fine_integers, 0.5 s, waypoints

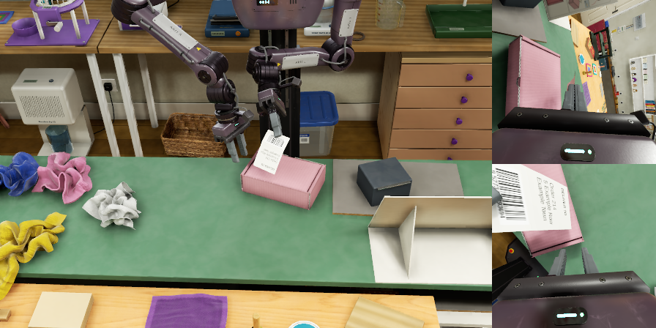R 471 -128 115, 18 20 -96, 81 -59 3, 30. L 454 -13 178, 88 16 -45, 47 -33 82, 0. Base. Camera 1786 -24 1203, -76 -5 -65, -2 100 -5
47133,-12810,11548,-26926,-13700,-3786,2964,45446,-1306,17830,18283,14278,12703,19,0,0,0

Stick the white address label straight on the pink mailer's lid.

47071,-12694,11597,-26942,-13690,-3803,2964,45442,-1266,17830,18281,14280,12707,21,1371,-8897,1815
